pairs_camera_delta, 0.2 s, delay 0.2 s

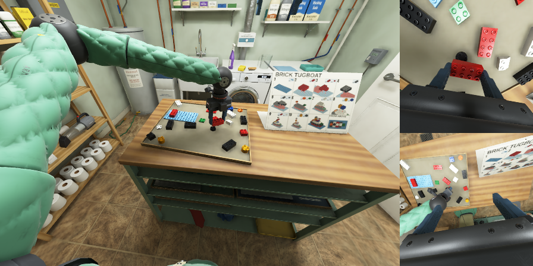R 263 -421 457, 0 76 65, 100 5 -6, 110. L 88 -65 680, 0 76 65, 92 -25 29, 62. Camera 469, 0 -76 -65

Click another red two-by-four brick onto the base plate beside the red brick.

R: position x=+1 y=+0 z=+1 | L: position x=-86 y=-36 z=+38 rotation rx=-0.2 ry=-16.7 rz=-14.5 grip=-10
